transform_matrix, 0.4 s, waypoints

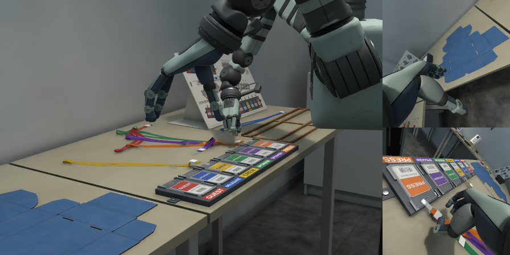R 337 -325 32, -18 2 -98, 10 99 0, 16, tips 14 19 90, 14 59 92, 5 37 62, -8 34 55. L 327 456 271, 0 0 -100, -100 0 0, 81, tips 13 10 103, 18 -89 104, 3 -90 105, -11 -90 102. Base. Camera 173 1155 427, 20 -95 -24, -98 -20 -2
right matrix: -0.977 0.105 -0.183 0.337 0.103 0.995 0.017 -0.325 0.184 -0.002 -0.983 0.032; gripper: 0.016; thumb: 0.014 0.019 0.090; index: 0.014 0.059 0.092; middle: 0.005 0.037 0.062; ring: -0.008 0.034 0.055
left matrix: 0.000 -1.000 -0.001 0.327 -1.000 0.000 -0.001 0.456 0.001 0.001 -1.000 0.271; gripper: 0.081; thumb: 0.013 0.010 0.103; index: 0.018 -0.089 0.104; middle: 0.003 -0.090 0.105; ring: -0.011 -0.090 0.102
base: 0.000 0.000 0.000

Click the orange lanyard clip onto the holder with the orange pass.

right matrix: -0.977 0.105 -0.183 0.337 0.104 0.994 0.017 -0.324 0.184 -0.002 -0.983 0.005; middle: 0.006 0.037 0.062; ring: -0.008 0.034 0.056
left matrix: 0.000 -1.000 -0.003 0.327 -1.000 0.000 -0.001 0.457 0.001 0.003 -1.000 0.271
